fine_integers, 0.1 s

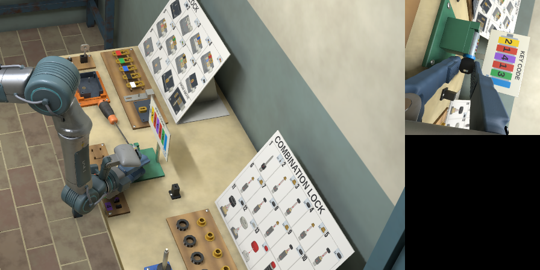R 658 -34 74, 81 56 -17, 19 1 98, 25. Camera 309 -1339 1515, 27 67 -69, 96 -25 12
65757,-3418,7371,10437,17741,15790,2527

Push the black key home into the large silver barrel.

65820,-3315,7335,10449,17727,15801,3836
